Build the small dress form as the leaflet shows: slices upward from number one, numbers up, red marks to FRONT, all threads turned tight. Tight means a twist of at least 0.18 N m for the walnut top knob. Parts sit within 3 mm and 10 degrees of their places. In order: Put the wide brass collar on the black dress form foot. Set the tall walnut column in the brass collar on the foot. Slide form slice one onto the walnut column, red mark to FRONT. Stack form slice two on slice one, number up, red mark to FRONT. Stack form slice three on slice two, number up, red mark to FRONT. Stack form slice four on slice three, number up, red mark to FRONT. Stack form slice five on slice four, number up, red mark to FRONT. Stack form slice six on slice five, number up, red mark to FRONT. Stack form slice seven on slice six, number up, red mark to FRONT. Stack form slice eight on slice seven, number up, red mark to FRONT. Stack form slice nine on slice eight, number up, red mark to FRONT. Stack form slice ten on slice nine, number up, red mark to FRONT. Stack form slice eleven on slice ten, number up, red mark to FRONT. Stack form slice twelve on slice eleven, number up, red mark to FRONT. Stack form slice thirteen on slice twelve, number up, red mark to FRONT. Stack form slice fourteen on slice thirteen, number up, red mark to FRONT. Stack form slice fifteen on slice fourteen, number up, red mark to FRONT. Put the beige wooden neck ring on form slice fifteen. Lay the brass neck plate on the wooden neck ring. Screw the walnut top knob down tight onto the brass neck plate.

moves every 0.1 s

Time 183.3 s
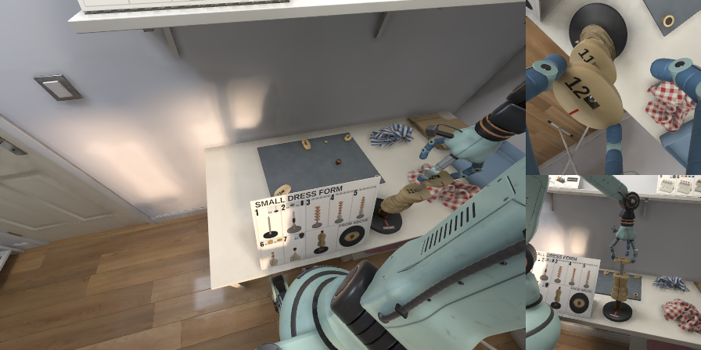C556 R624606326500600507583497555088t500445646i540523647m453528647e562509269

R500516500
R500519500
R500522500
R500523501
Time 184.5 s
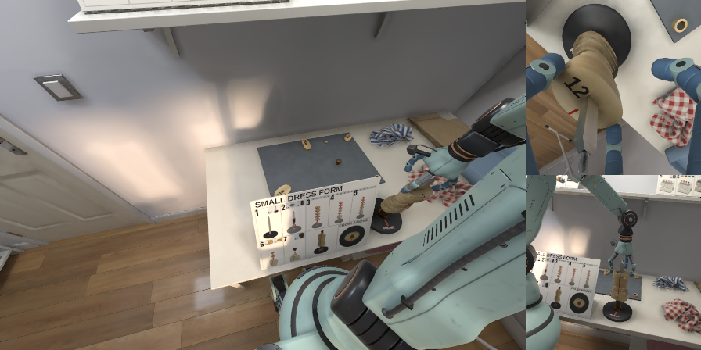C556 R624623326500600507583496555093t500442647i542524647m451529647e568512275

Rt500491500i513507500m492504500
Rt500495500m495502500
Rt500499500
hold
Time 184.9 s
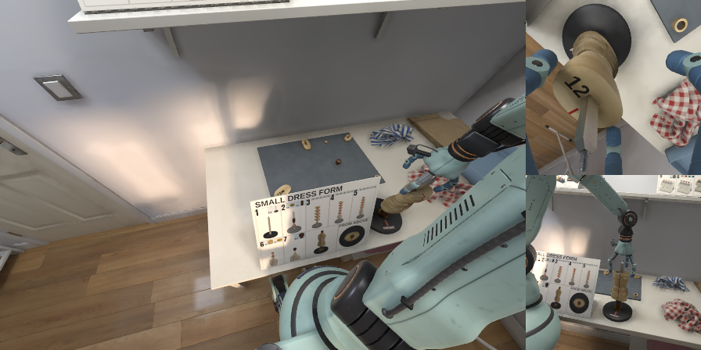C556 R624623326500600507583496555109t500437647i553531647m446532647e568512275

hold
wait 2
R500498501
R500495503
R499492510
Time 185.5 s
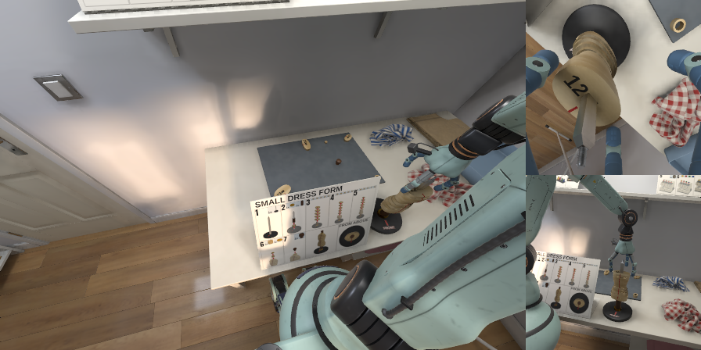C556 R624621327500600507583496555109t500438647i554531647m446532647e567512275

R499490519
R498489531
R496490539t500496500i503502500m497501500
R491496539500499500500
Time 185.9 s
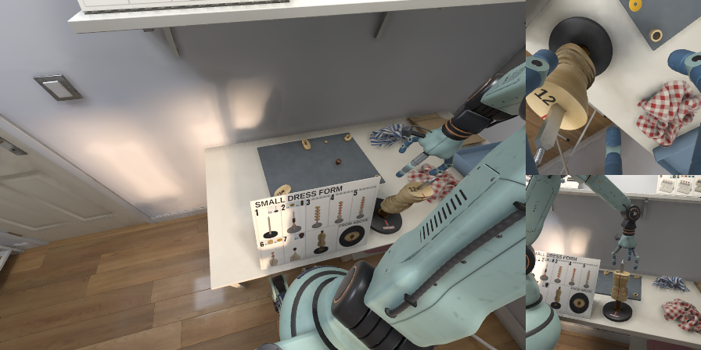C556 R622617340500600506583497555112t500436647i555532647m444532647e569514279

R484501535500497500500t500497500i503502500
R472509527501495500500
R462517518501494500500
R453523509501492501500
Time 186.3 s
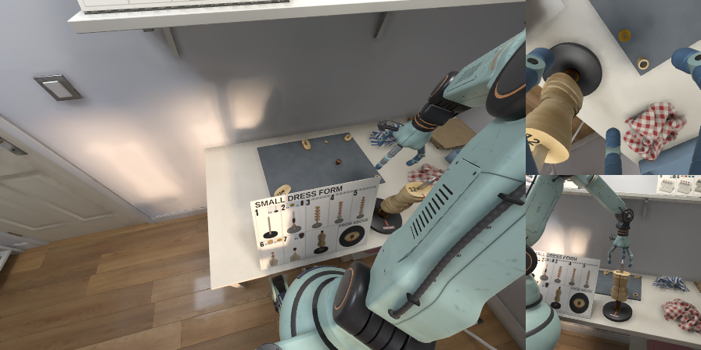C556 R609622351500600506579496562115t500434647i557533647m443533647e567516285

R447527504501491501500
R446528501500490500500
R444529501500490500500
R444529501500490501500
